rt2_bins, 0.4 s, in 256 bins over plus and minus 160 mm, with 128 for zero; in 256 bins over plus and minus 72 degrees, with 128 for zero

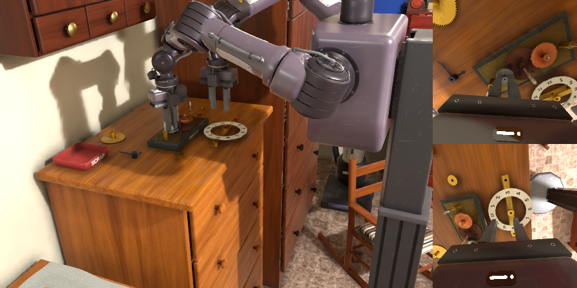R 466 -96 100, 0 0 -100, -100 1 0, 36. L 586 10 58, 0 0 -100, -51 -86 0, 13. Base. Camera -125 1020 574, 43 -79 -43, -89 -46 -4

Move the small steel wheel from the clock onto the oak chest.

0 128 128 128 128 128 128 191 128 128 165 128 128 128 255 128 128 128
